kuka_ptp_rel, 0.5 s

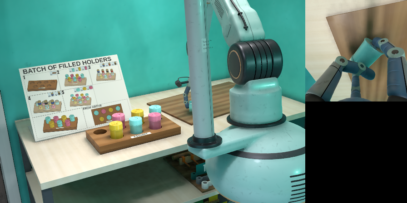R joints 13 39 107 3 28 17, 458 -113 53, 0 0 -100, 84 -54 0, 67, tips 0 28 103, 42 22 152, -43 23 151. Torso joints 302. Base. Camera -820 696 602, 86 -40 -33, -44 -90 -5

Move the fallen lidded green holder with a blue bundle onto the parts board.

PTP_REL {A1 0.74, A2 0.28, A3 0.32, A4 0.58, A5 -0.63, A6 -15.08}
GRIP(51.3)
